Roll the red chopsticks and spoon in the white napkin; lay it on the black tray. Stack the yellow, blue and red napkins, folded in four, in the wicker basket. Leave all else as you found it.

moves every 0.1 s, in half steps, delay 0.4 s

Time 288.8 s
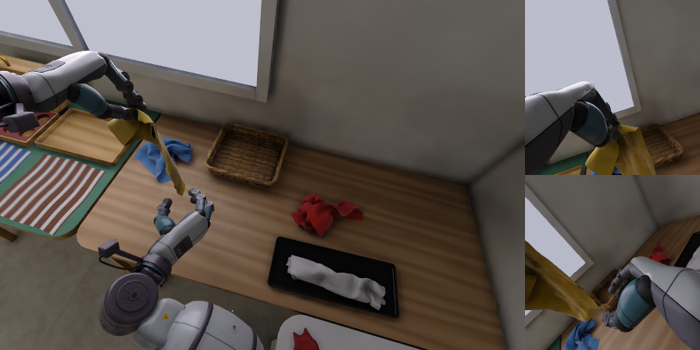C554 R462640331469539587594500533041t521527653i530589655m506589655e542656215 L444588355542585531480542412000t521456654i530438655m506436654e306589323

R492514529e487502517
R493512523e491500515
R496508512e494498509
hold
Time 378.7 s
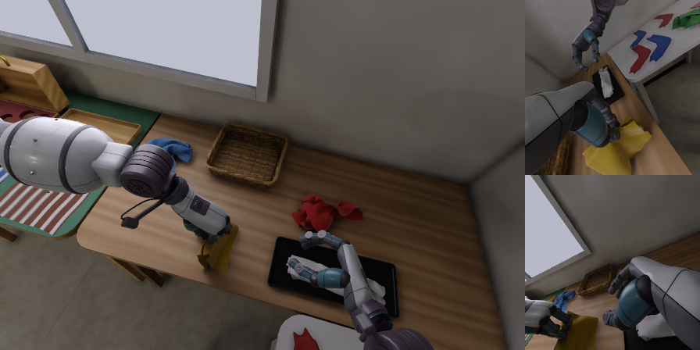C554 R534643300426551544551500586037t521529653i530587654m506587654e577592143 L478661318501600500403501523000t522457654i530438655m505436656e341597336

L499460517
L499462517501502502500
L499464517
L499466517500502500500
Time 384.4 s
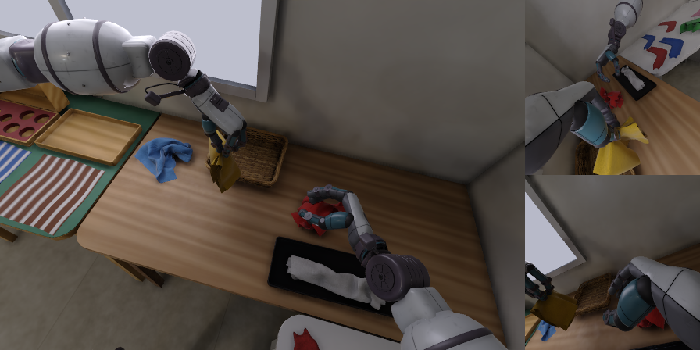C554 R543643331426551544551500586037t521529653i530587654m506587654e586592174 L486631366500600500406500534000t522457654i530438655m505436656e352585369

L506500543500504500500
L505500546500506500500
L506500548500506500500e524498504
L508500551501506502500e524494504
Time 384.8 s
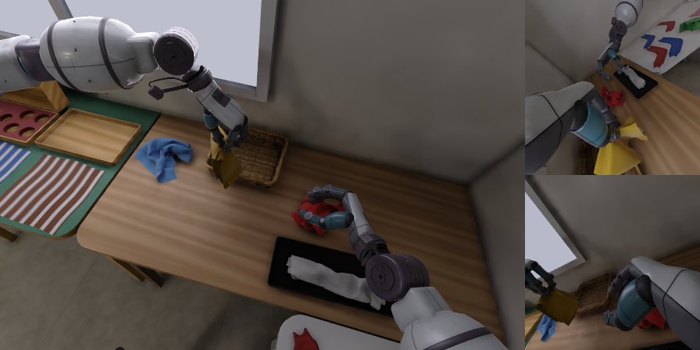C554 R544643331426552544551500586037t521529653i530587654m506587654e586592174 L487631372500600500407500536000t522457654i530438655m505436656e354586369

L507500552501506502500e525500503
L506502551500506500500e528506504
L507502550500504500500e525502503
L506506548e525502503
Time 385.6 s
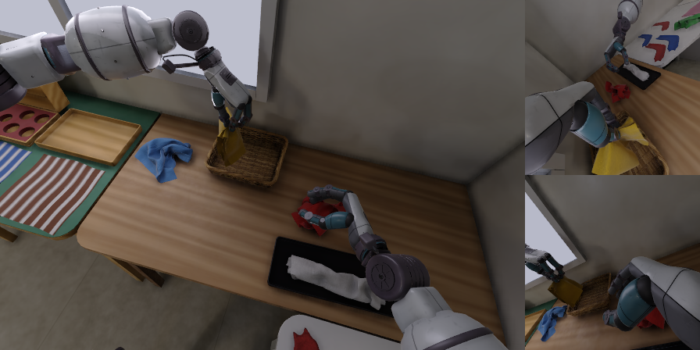C554 R544643331426552544551500586037t521529653i530587654m506587654e586592174 L489632392500600499410500543000t522457654i530438655m505436656e363587371

L503522536
L503522531
L503514517
L501504506
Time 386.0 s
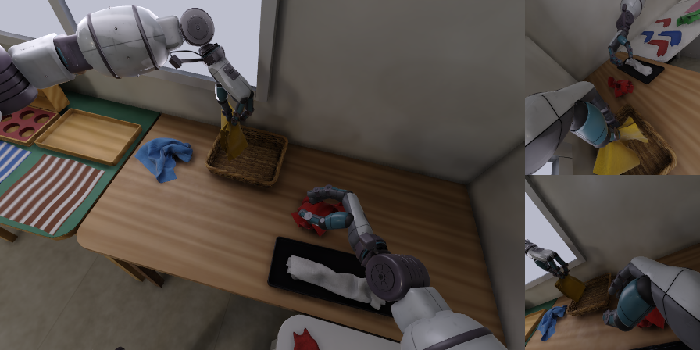C554 R544643331426552544551500586037t521529653i530587654m506587654e586592174 L491635401500600500410500543000t522457654i530438655m505436656e368589371

hold
hold
hold
hold
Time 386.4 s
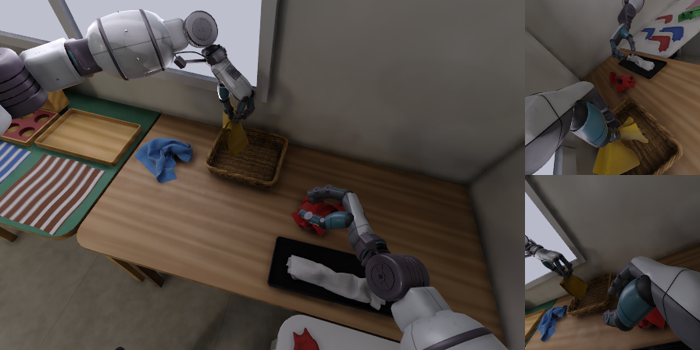C554 R544643331426552544551500586037t521529653i530587654m506587654e586592174 L491639408500600500410500543000t522457654i530438655m505436656e372591371

hold
hold
hold
hold
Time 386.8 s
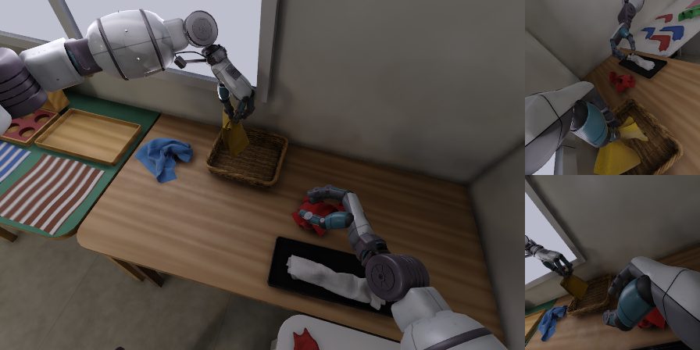C554 R544643331426551544551500586037t521529653i530587654m506587654e586592174 L491639408500600500410500543000t522457654i530438655m505436656e372591371

hold
hold
hold
hold
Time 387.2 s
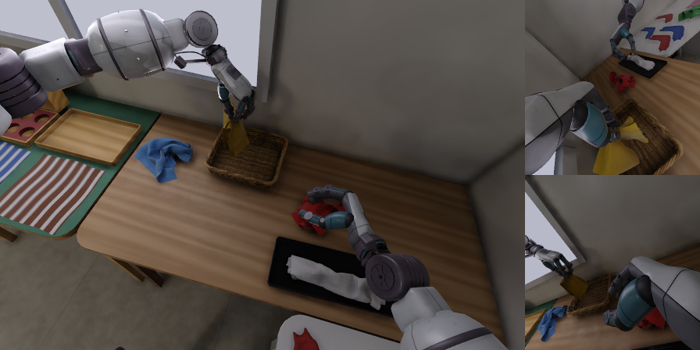C554 R544643331426551544551500586037t521529653i530587654m506587654e586592174 L491639408500600500410500543000t522457654i530438655m505436656e372591371

hold
L492506503
L483512503500498500500
L480516505500494500500
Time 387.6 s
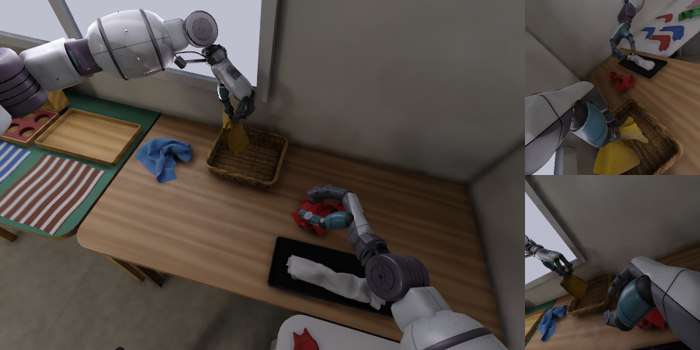C554 R544643331426551544551500586037t521529653i530587654m506587654e586592174 L491639408500600500410500543000t522457654i530438655m505436656e372591371

L482516504499494498500e477502498
L483520503499494498500
L486522504500494500500
L491526501
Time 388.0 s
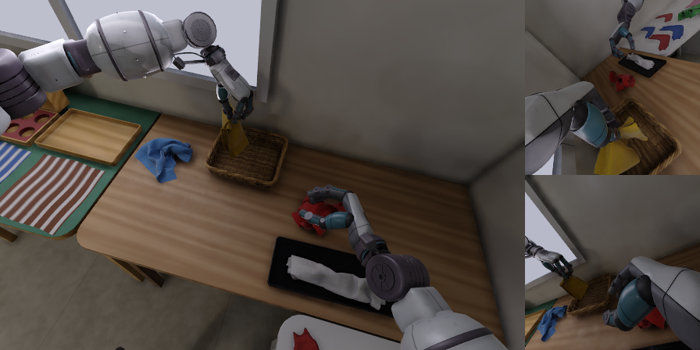C554 R544643331426551544551500586037t521529653i530587654m506587654e586592174 L490640408500600500410500543000t522457654i530438655m505436656e370592371

L496524500501496502500
L498526501
L500528500502498503500
L500530500502498503500
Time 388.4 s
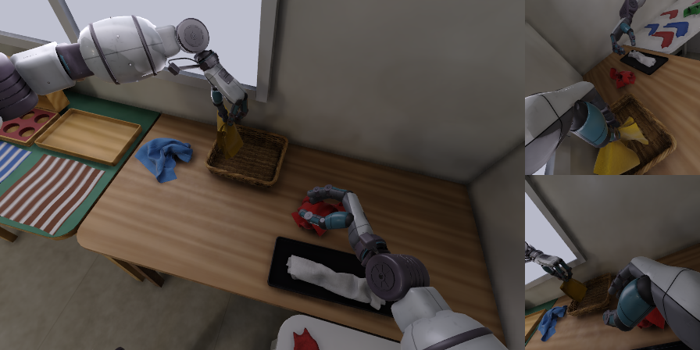C554 R544643331426551544551500586037t521529653i530587654m506587654e586592174 L486644409500600500408500538000t522457654i530438655m505436656e366593371

L500530500502498503500
L500528500
L500526500501498502500e500502500
L500524500501498502500
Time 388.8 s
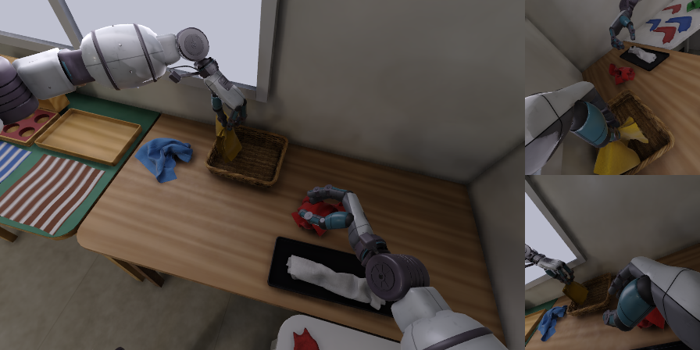C554 R544643331426551544551500586037t521529653i530587654m506587654e586592174 L485650409499600501407499536000t522457654i530438655m505436656e365595370

L500520500499498503500
L502514499
hold
L500500500
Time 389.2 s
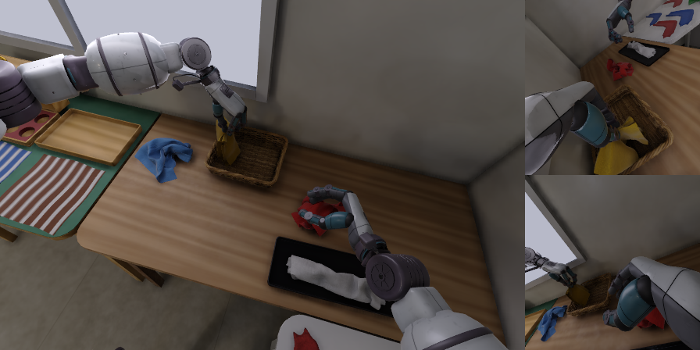C554 R544643331426552544551500586037t521529653i530587654m506587654e586592174 L485656409497600501406496535000t522457654i530438655m505436656e366597370

hold
hold
hold
hold
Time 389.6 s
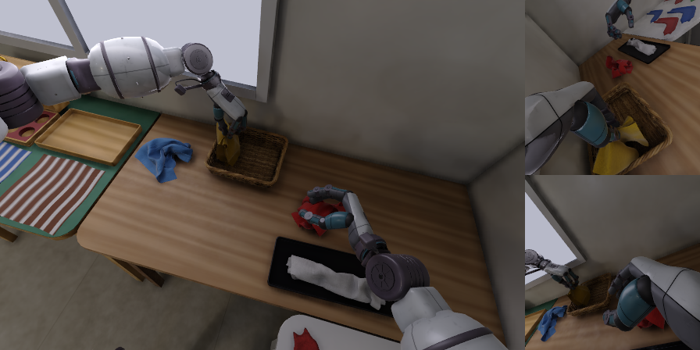C554 R544643331426552544551500586037t521529653i530587654m506587654e586592174 L485659409495600501406495534000t522457654i530438655m505436656e366598370

hold
hold
hold
hold
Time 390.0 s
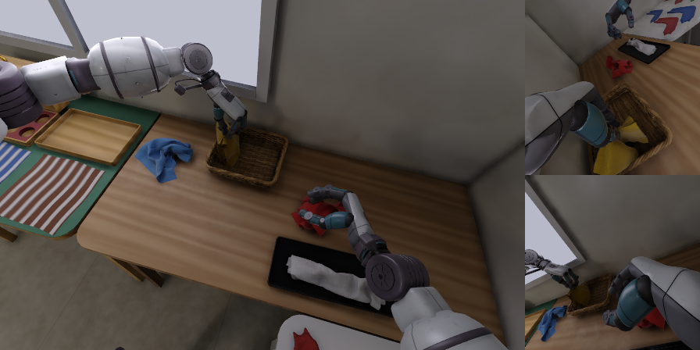C554 R544643331426551544551500586037t521529653i530587654m506587654e586592174 L485659409495600501406495534000t522457654i530438655m505436656e366598370

hold
hold
hold
L510502496502500503500
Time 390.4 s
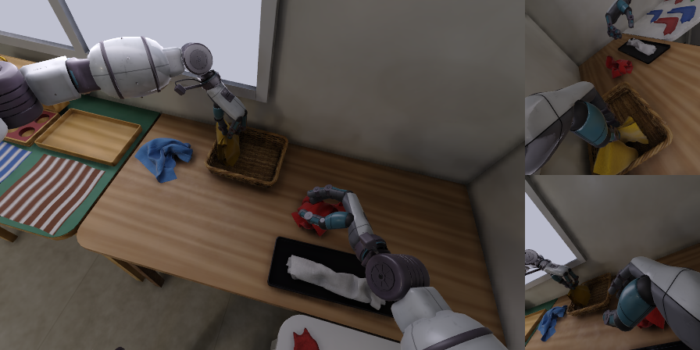C554 R544643331426551544551500586037t521529653i530587654m506587654e586592174 L485659409495600501406495534000t522457654i530438655m505436656e366598370

L519504493504498507500
L526506493505498508500
L525506494504498510500
L526510493504498510500
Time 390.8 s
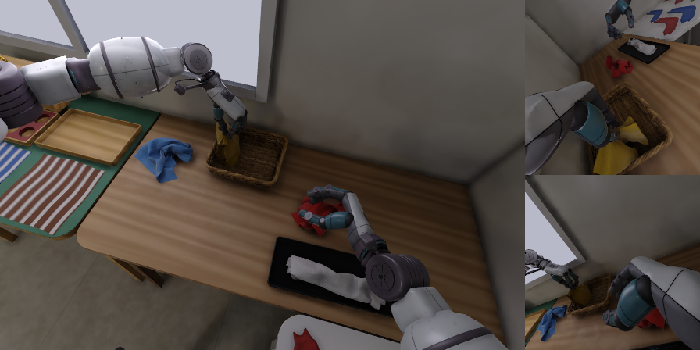C554 R544643331426551544551500586037t521529653i530587654m506587654e586592174 L485659409495600501406495534000t522457654i530438655m505436656e366598370

L528510492504498510500
L528512492504500510500
L530512491505498508500e536488501
L528514492504498507500e536490501
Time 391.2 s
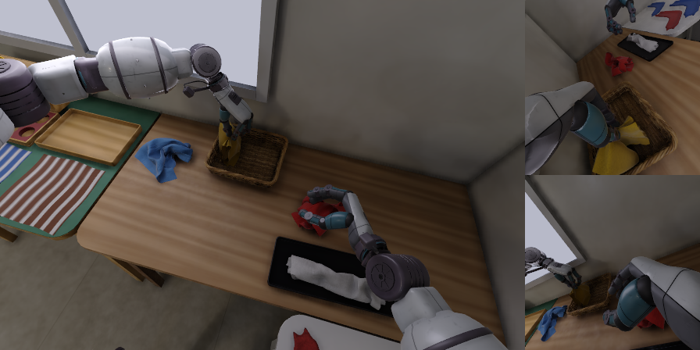C554 R544643331426551544551500586037t521529653i530587654m506587654e586592174 L490660408490599504406489533000t522457654i530438655m505436656e372596371

L528514492504498507500
L525520491503500508500
L524520492501500506500
L523518495501498506500
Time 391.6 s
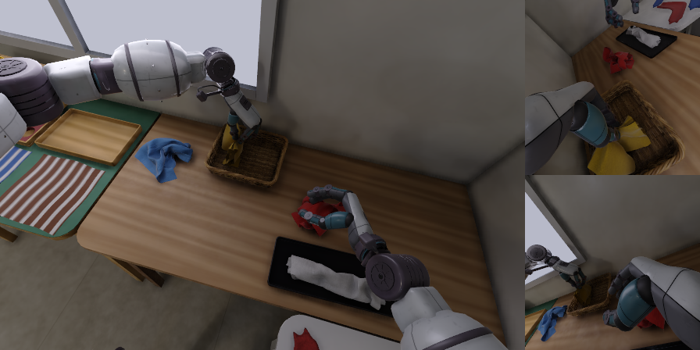C554 R544643331426552544551500586037t521529653i530587654m506587654e586592174 L495662406483598506407482532000t522457654i530438655m505436656e380595371

L520518495503498505500
L517518494503500505500
L513516494502500503500
L510510496
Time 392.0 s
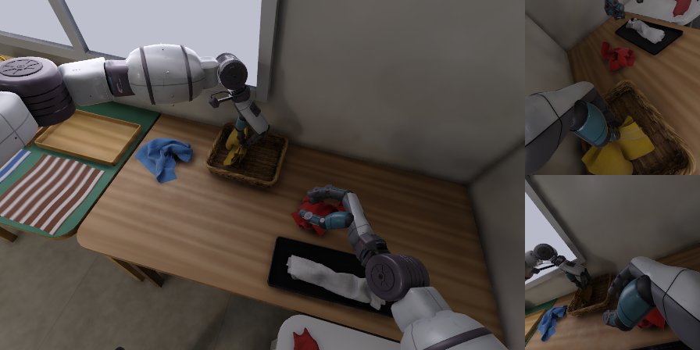C554 R544643331426552544551500586037t521529653i530587654m506587654e586592174 L501666405478597507408477531000t522457654i530438655m505436656e387595371

L504504500501500502500
hold
hold
hold
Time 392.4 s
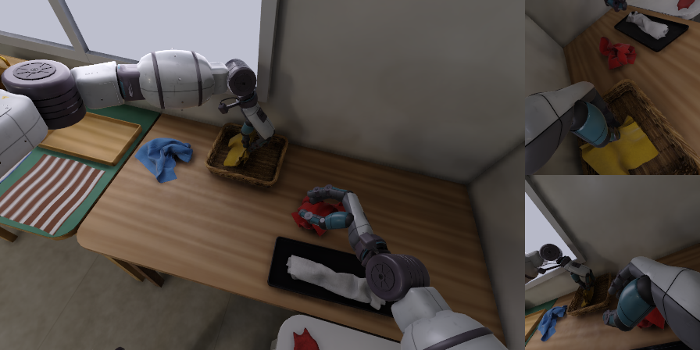C554 R544643331426552544551500586037t521529653i530587654m506587654e586592174 L504670404474596509408473529000t522457654i530438655m505436656e393596370

L506504499
L512510497501498502500
L516514495500498504500
L516514495
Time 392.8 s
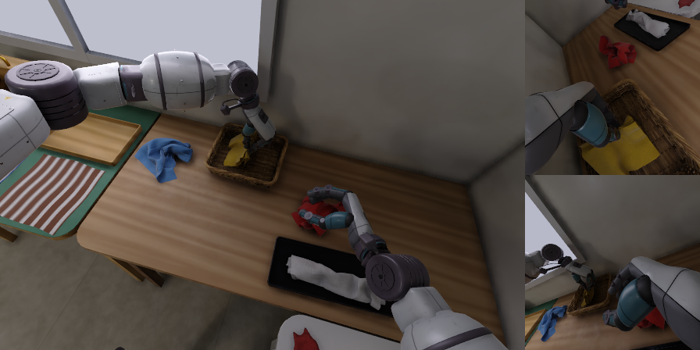C554 R544643331426551544551500586037t521529653i530587654m506587654e586592174 L505670404474596509409472529000t522457654i530438655m505436656e394596370

L517516494499500503500
L516516495502498503500e524496497
L516518495502498503500
L516518495502498503500
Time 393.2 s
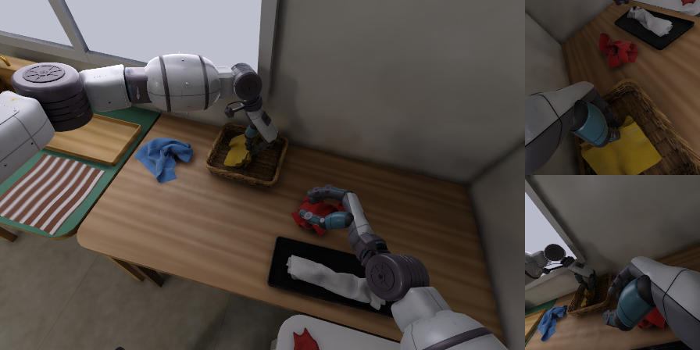C554 R544643331426552544551500586037t521529653i530587654m506587654e586592174 L507672403472596509409470528000t522457654i530438655m505436656e396597369

L516522495
L515520498501498502500
L512520497
L510518496
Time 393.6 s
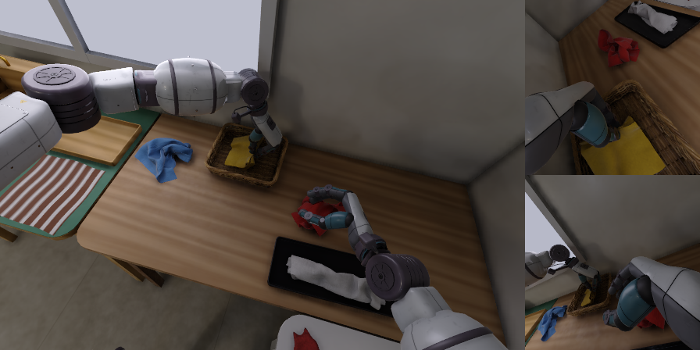C554 R544643331426552544551500586037t521529653i530587654m506587654e586592174 L510676402469595509409468527000t522457654i530438655m505436656e401597368

L508516497501498502500
L508514497
L506510499
hold
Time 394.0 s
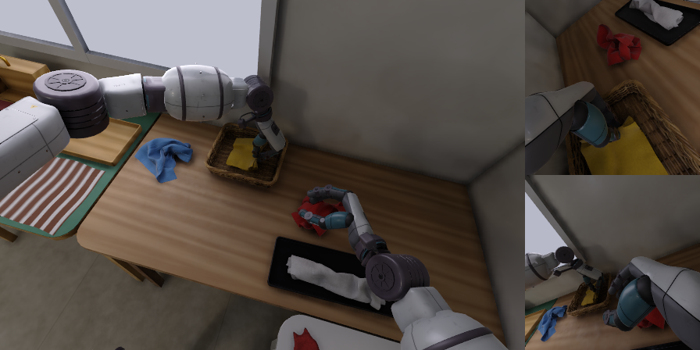C554 R544643331426552544551500586037t521529653i530587654m506587654e586592174 L513680401468594509409467526000t522457654i530438655m505436656e406599367

hold
hold
L492486503498502497500
L486472504499502494500
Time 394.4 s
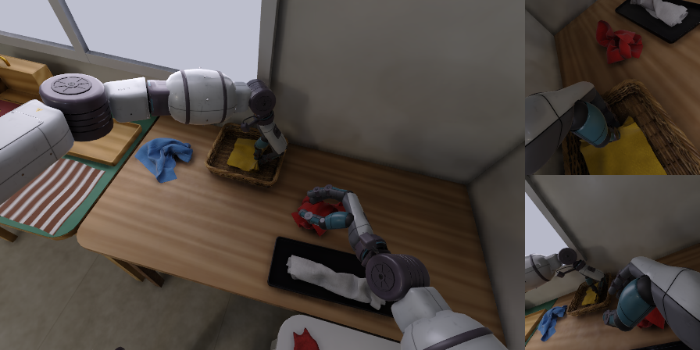C554 R544643331426551544551500586037t521529653i530587654m506587654e586592174 L514683401467594509409466525000t522457654i530438655m505436656e408601366

L480464505497502492500
L482464504496502490500e461486510
L480464505496502490500
L481462507496502490500
L480462505496504490500
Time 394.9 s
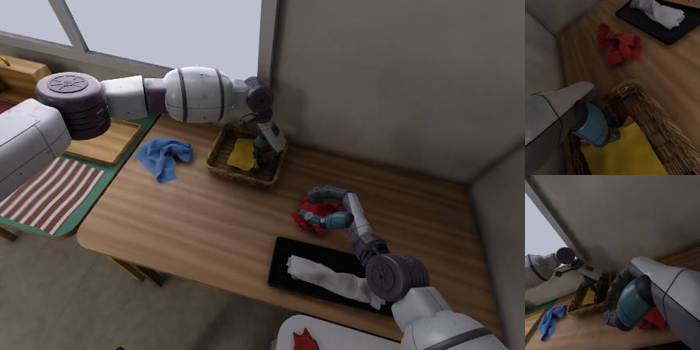C554 R544643331426551544551500586037t521529653i530587654m506587654e586592174 L513680402469595509409468526000t522457654i530438655m505436656e405600367

L478460507496504490500
L478460507496502493500
L476458508496500493500e469482507
L476456508497502492500
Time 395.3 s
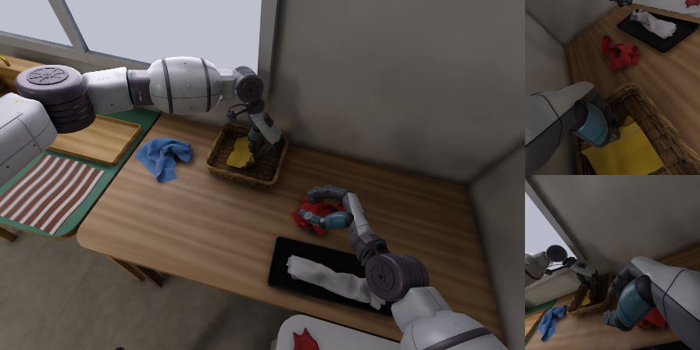C554 R544643331426551544551500586037t521529653i530587654m506587654e586592174 L509672402476597507407475528000t522457654i530438655m505436656e397598369

L476454508497502492500
L475454506496502493500
L474452507496502493500
L472452508497502492500
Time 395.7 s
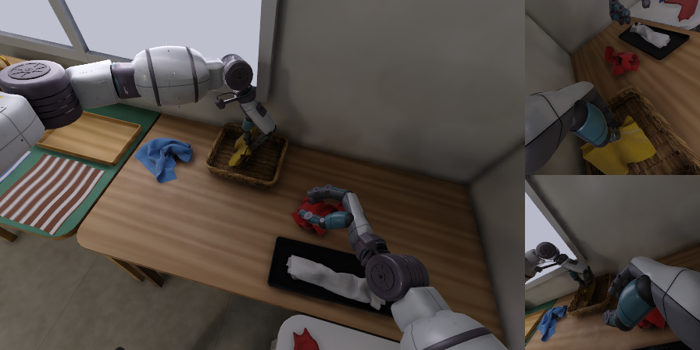C554 R544643331426551544551500586037t521529653i530587654m506587654e586592174 L505664404482598506407481530000t522457654i530438655m505436656e389595370

L470452509497502492500
L469454510496502493500e465484501
L469458510496502493500
L465458512496500493500
